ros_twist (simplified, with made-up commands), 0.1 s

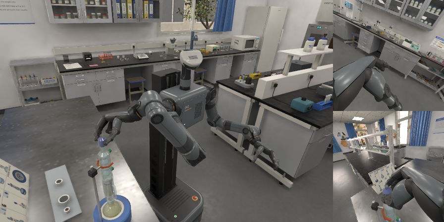R 198 -625 453, 11 -67 -74, -97 -25 8, 21, tips 19 29 123, 25 67 125, 6 66 125, -14 43 57. L 561 125 119, 35 -79 -51, -91 -41 -1, 96, tips 17 13 122, 29 -106 123, 6 -107 125, -18 -107 121. Base. Camera 777 -890 887, -62 63 -46, 70 71 3

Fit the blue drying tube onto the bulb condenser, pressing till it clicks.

right_twist: {linear: {x: 0.000, y: 0.000, z: 0.000}, angular: {x: 0.00, y: 0.00, z: 0.00}}
right_gripper: {position: 0.006}
right_thumb: {thumb_x: 0.000, thumb_y: 0.000, thumb_z: 0.000}
right_index: {index_x: 0.000, index_y: 0.000, index_z: 0.000}
right_middle: {middle_x: 0.000, middle_y: 0.009, middle_z: 0.005}
right_ring: {ring_x: 0.000, ring_y: 0.000, ring_z: 0.000}
left_twist: {linear: {x: 0.000, y: 0.000, z: 0.000}, angular: {x: 0.00, y: 0.00, z: 0.00}}
left_gripper: {position: 0.096}
left_thumb: {thumb_x: 0.000, thumb_y: 0.000, thumb_z: 0.000}
left_index: {index_x: 0.000, index_y: 0.000, index_z: 0.000}
left_middle: {middle_x: 0.000, middle_y: 0.000, middle_z: 0.000}
left_ring: {ring_x: 0.000, ring_y: 0.000, ring_z: 0.000}
cmd_vel: {linear: {x: 0.000, y: 0.000}, angular: {z: 0.00}}
